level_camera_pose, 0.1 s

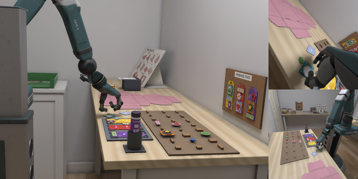R -90 328 1286, 1 100 0, 89 0 46, 16, tips 17 24 107, 17 68 108, 6 43 74. Base. Camera 343, 1 17 99, 100 -4 0
R478582571501600500589500546016t500500500i500500500m500500500 B500500500

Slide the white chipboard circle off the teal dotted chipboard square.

R476582571501600500589500546027t499493500i499509500
